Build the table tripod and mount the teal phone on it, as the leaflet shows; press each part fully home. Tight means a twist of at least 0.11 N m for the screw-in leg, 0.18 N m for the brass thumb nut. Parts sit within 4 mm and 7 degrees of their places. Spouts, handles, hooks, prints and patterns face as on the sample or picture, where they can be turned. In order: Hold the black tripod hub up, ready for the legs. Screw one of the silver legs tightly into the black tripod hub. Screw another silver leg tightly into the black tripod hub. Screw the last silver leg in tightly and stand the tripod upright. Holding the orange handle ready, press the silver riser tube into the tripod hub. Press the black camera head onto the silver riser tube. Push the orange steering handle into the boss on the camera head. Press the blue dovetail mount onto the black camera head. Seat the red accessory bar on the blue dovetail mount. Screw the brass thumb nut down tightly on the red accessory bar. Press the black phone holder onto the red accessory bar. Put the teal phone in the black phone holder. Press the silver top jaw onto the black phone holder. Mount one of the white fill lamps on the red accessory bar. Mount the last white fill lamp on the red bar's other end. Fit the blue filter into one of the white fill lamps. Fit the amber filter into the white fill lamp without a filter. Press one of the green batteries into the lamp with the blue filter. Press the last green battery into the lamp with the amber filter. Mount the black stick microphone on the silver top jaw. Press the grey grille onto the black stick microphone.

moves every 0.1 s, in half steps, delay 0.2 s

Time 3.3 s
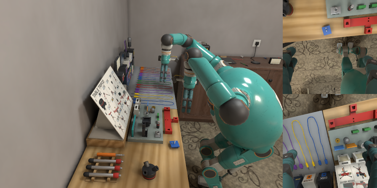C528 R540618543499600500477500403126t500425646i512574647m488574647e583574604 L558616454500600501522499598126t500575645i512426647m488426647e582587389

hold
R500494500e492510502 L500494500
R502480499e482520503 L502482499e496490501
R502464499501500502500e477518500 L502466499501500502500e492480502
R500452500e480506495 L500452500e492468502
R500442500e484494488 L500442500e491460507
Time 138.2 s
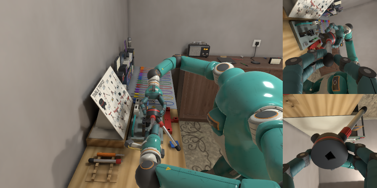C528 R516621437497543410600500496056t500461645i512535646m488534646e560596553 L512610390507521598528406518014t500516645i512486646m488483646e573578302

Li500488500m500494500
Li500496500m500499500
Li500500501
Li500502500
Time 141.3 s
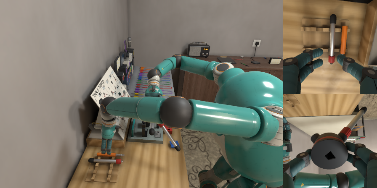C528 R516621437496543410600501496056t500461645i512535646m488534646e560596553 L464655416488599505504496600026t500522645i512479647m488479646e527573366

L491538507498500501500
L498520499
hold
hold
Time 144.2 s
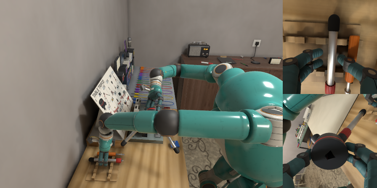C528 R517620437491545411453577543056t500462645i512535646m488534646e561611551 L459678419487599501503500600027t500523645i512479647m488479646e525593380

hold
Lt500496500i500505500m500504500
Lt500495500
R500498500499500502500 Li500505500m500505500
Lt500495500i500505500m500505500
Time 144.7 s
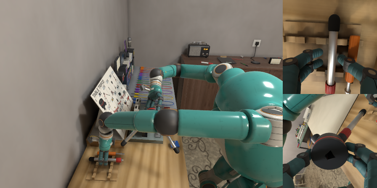C528 R517620437491545411453577543056t500462645i512535646m488534646e561611551 L459678420488599500503501600028t500523645i512479647m488479646e525593382

L500500500t500495500i500505500m500504500
Lt500495500i500505500m500505500
Lt500499500i500502500m500505500
Lt500498500m500501500
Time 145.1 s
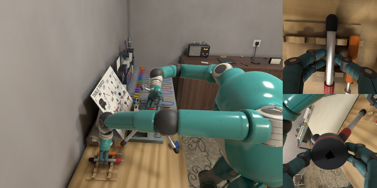C528 R517620437491544411452576543056t500462645i512535646m488534646e562612551 L459678420488599500503501600015t500517646i512485647m488485646e525593382

Lt500485494i500511496m500509496
Lt500473485i500521490m500519490
Lt500465478i500528485m500526486
Lt500467479m500526486
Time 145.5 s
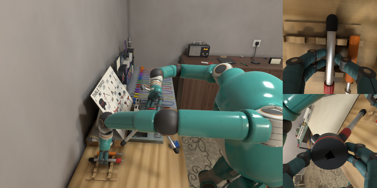C528 R517620437491544411452576543056t500462645i512535646m488534646e562612551 L459678420488599500503501600012t500516646i512486647m488487647e525593382

L500488500i500528485m500527486
L500468500
L503444489
L510428468500498500500
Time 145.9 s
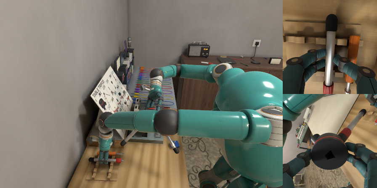C528 R517620437491544411452576543056t500462645i512535646m488534646e562612551 L459677420488599500503501600009t500513645i512487646m488487646e525593382

L516424446499494498500
L522430429499488496500e513430434
L525438420496482495500
L528440422496476493500
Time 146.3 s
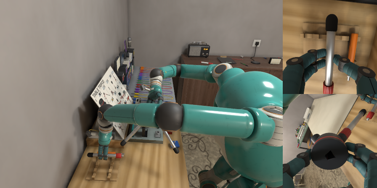C528 R517620437491544411452576543056t500462645i512535646m488534646e562612551 L461664414488599499501501600009t500513645i512487646m488487646e525581372

L528444423493472491500
L525444426492470492500
L525446428492468494500
L528446430492466494500
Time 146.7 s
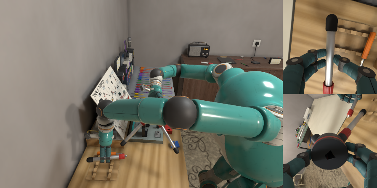C528 R517620437491544411452576543056t500462645i512535646m488534646e562612551 L466651397493600495484504599009t500513645i512487646m488487646e529569360

L530446431490466494500
L529444434488466495500e523462477
L529444434488468495500e525462478
L531442435488468495500
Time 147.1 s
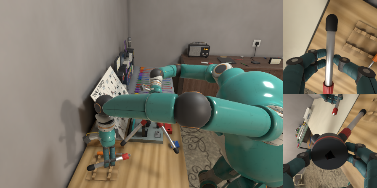C528 R517620437491544411452576543056t500462645i512535646m488534646e562612551 L472639381499599487461511591009t500513645i512487646m488487646e534561351

L534442436488466495500
L536440438487466497500
L539440441487468497500e528482465
L541438445487468497500
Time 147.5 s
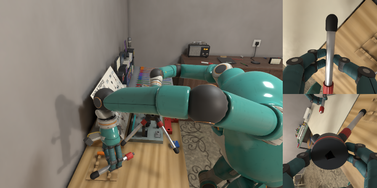C528 R517620437491544411452576543056t500462645i512535646m488534646e562612551 L479627367506598480441520578009t500513645i512487646m488487646e540553345

L542438449485468500500
L545434454485468500500
L551432467485468500500
L558432484484470501500
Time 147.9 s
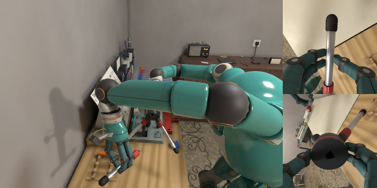C528 R517620437491544411452576543056t500462645i512535646m488534646e562612551 L487614354512595473424527559009t500513645i512487646m488487646e547548338

L558440508482470501500
L556452538482470501500
L550468565484470501500e497482526
L539486580484470502500
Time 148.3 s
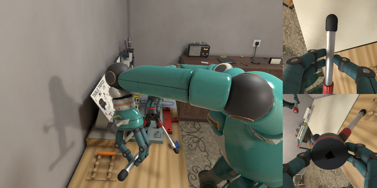C528 R517620437491544411452576543056t500462645i512535646m488534646e562612551 L498601350518592466414531540009t500513645i512487646m488487646e554542335

L529504589482472503500
L523512595482474503500
L518520599487478504500
L514524600490482503500e473494580
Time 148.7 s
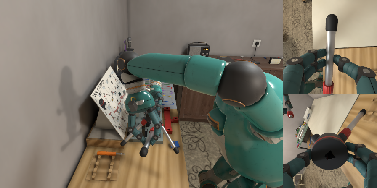C528 R517620437491544411452576543056t500462645i512535646m488534646e562612551 L509596366525588459406533513009t500513645i512487646m488487646e552538343

L512526592494488502500
L506526581
L504522565500498500500
L503516547
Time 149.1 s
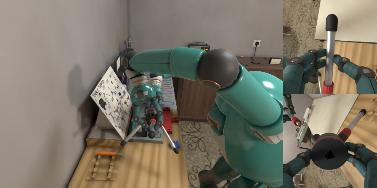C528 R517620437491544411452576543056t500462645i512535646m488534646e562612551 L512601387529584455405531498009t500513645i512487646m488487646e546537360

L502510529
L501504512
hold
hold
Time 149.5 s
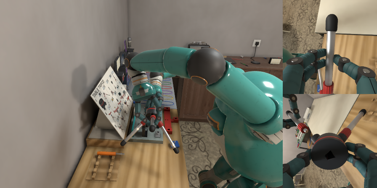C528 R517620437491544411452576543056t500462645i512535646m488534646e562612551 L513604398530584455405531497009t500513645i512487646m488487646e543539368

L496504514499502502500
L492506529497506503500t500469481i500529484m500527485
L493508533496506501500
L497508528498506501500
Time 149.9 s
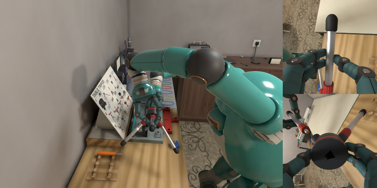C528 R517620437491544411452576543056t500462645i512535646m488534646e562612551 L513605399529584455405531497009t500513645i512487646m488487646e543539369

L500508521
L501506516
L502504516
L504504513
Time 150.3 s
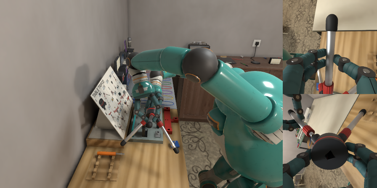C528 R517620437491544411452576543056t500462645i512535646m488534646e562612551 L512607405526584452405530500009t500513645i512487646m488487646e541541375

L502502508500502508500
L503500503503506518500
L504498501504512530500e530462481
L506498500505514538500
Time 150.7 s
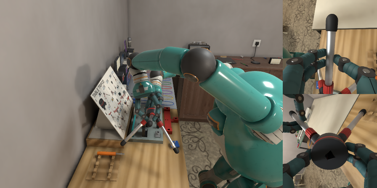C528 R517620437491544411452576543056t500461645i512535646m488534646e562612551 L512608408524584452404528501009t500513645i512487646m488487646e541541377

L508498500504516543500e531468462
L508498498504518545500e519484451
L506500498507518546500e510496447
L506500498507516546500e505502451
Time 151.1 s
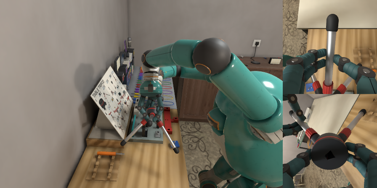C528 R517620437491544411452576543056t500462645i512535646m488534646e562612551 L513608408497588453401503511009t500513645i512487646m488487646e548533372

L506502498507516546500e499512459
L504500499504516543500e495516466
L504500499504514536500e491518476
L504500499505510532500
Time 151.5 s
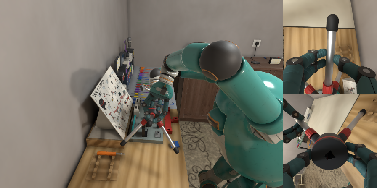C528 R517620437491544411452576543056t500462645i512535646m488534646e562612551 L513608408462584461408469523009t500513645i512487646m488487646e549534361

L504500499503508524500
L502500499502506516500
L499498496
L497496490501500502500
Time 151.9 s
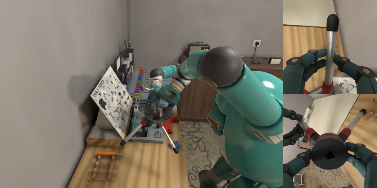C528 R517620437491544411452576543056t500462645i512535646m488534646e562612551 L514608408440573467420448530009t500513645i512487646m488487646e548535358

hold
L500498494498498501500
hold
hold
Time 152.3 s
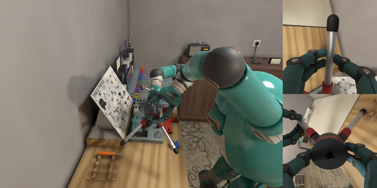C528 R516620437491544411452576543056t500461645i512535646m488534646e561612551 L513607407437571469422445531009t500513645i512488646m488487646e549535356

hold
L499500498t500476487i500522489m500522489
L500500500t500491496i500508497m500508497
L500500500t500501500i500499500m500499500
L499500498501500498500t500502500i500498500m500498500
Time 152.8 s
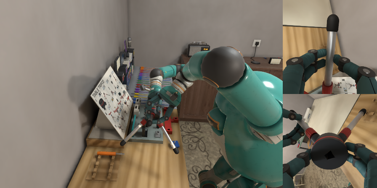C528 R517620437491544411452576543056t500461645i512535646m488534646e561612551 L513607407437571469423445531009t500513645i512487646m488487646e549535357

L500498492506502492500t500503500i500497500m500497500
L498494484512504482500t500504500i500496500m500497500
R500498500500500500500 L495494481519502465500t500512500i500487500m500488500
L494494479526500451500t500512500i500487500m500488500
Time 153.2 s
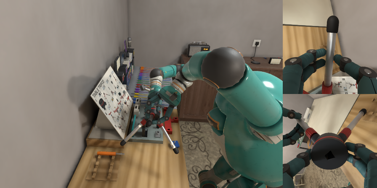C528 R517620437491544411452576543056t500461645i512535646m488534646e562612551 L513607407438573470421446530015t500516645i512485647m488484646e549536355

R500498500 L494494479531500448500t500510500i500490500
L493492481535498447500
L493494481539494447500
L495496481540492451500
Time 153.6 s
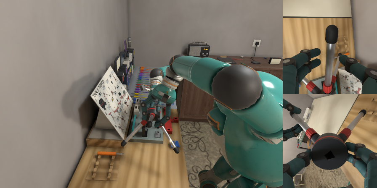C528 R517621437491545411452576543056t500461645i512535646m488534646e562611551 L513606403464592485408468523038t500528645i512473647m488473647e551542339

L494496479543488453500
L495496481544486456500
L496498478548486466500e519540451
L498498478556488478500e535540440
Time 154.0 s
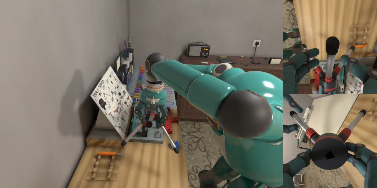C528 R517620437491545411452576543056t500461645i512535646m488534646e562611551 L512605399500599513401499513041t500530645i512471647m488471647e552551329

L497498476561490487500
L497498476562492493500
L498500478563492495500
L501500481562492497500
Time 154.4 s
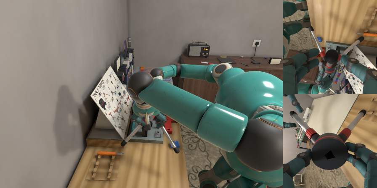C528 R517620437491545411452576543056t500461645i512535646m488534646e562611551 L511604396516585551401514507042t500530645i512471647m488471647e559560317

L501500483555492497500
L500498485547492497500
L499500490537494498500
L500500494527496499500
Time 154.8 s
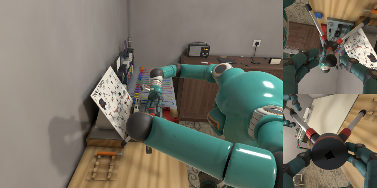C528 R517620437491545411452576543056t500461645i512535646m488534646e562611551 L511603392514554583401515507042t500530645i512471647m488471647e568569307

L499500496
L499500498504500499500
hold
hold
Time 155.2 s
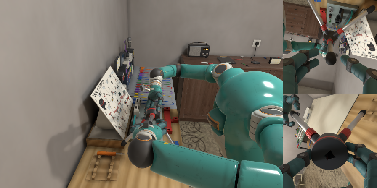C528 R517620437491545411452576543056t500461645i512535646m488534646e562611551 L510602390511536592401514507042t500530645i512471647m488471647e571572304

hold
L499502504
L496504507502500501500t500497500i500505500m500504500
Lt500496500m500505500
L499500502i500505500
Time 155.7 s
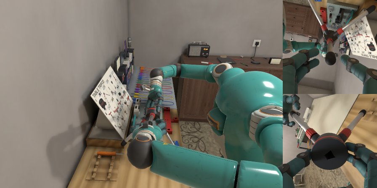C528 R517620437491545411452576543056t500461645i512535646m488534646e562611551 L510603390512536593401515507042t500530645i512471647m488471647e571572305

Lt500496500i500505500m500505500
Lt500496500i500505500m500505500
Lt500496500i500505500m500505500
Lt500496500i500505500m500505500
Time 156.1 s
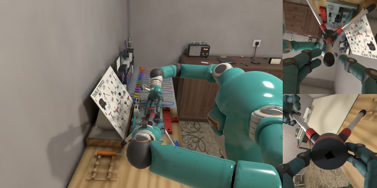C528 R517620437491545411452576543056t500461645i512535646m488534646e562611551 L510603391512535593401514507032t500526645i512477647m488476647e570572305

Lt500496501i500505500m500505500
Lt500496501i500505500m500505500
Lt500496500i500505500m500505500
Lt500495500i500505500m500505500
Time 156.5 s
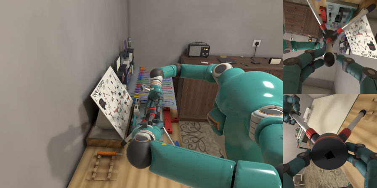C528 R517620437491545411452576543056t500461645i512535646m488534646e562611551 L510603391512535593401514507022t500521645i512482647m488482647e570572305

Lt500494500i500505500m500505500
Lt500499500i500503500m500501500
Lt500487494i500510496m500510496
Lt500474486i500520490m500520490
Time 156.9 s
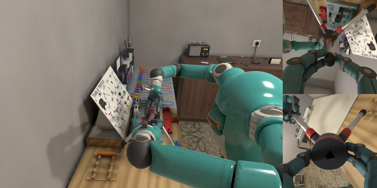C528 R517620437491545411452576543056t500461645i512535646m488534646e562611551 L510603391512535593401514507013t500517646i512487647m488487647e570572305

Lt500465478i500528484m500527485
L500500500500502500500t500467479
L499500498502504506500m500527486
L499500498502506516500t500468480i500527486
L500498500503512534500
L500498500506518552500
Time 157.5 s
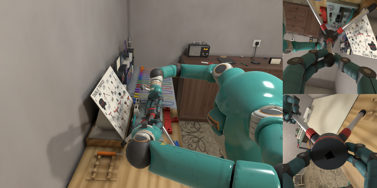C528 R517620437491545411452576543056t500461645i512535646m488534646e562611551 L510603391513535593401513509009t500514644i512489646m488488646e569572305

L500498500510526572500e502500499
L502498499510532588500
L502496499513536596500
L502496499513536596500
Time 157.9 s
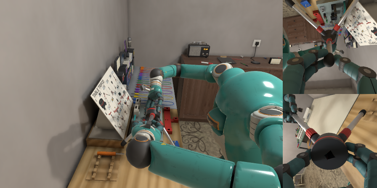C528 R517620437491545411452576543056t500461645i512535646m488534646e562612551 L510603391512535593405476521009t500514644i512489646m488488646e570573305

L502498499513536596500
L502498499513536598500
L501500498513536596500e504498499
L503500497512534592500
